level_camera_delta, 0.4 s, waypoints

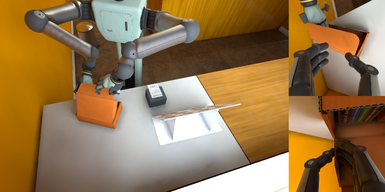R -355 803 521, -19 54 -82, 97 -1 -23, 0, tips 0 -9 144, 23 4 146, 0 5 146, -23 6 146. L -178 664 484, -49 86 16, 86 50 -8, 39, tips 0 29 145, 23 -28 146, 0 -28 146, -23 -28 146. Base. Camera 1713, 3 82 57, 100 -4 0

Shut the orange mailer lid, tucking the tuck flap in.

R499501499500500500501t500527482i500485492m500484492r500484491 L445505503512494501501t500500500i500500500m500500500r500500500 B500500500
